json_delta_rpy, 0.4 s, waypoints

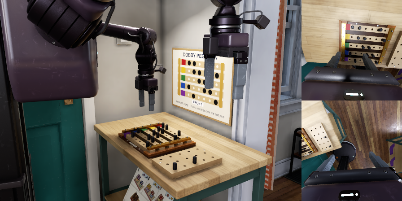R 399 -192 1131, 0 0 -100, 0 -100 0, 110. L 373 345 958, 0 0 -100, 24 -97 0, 70. Base. Camera 69 -727 1252, 28 93 -24, 96 -29 -1

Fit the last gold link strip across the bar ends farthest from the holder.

{"done": true}
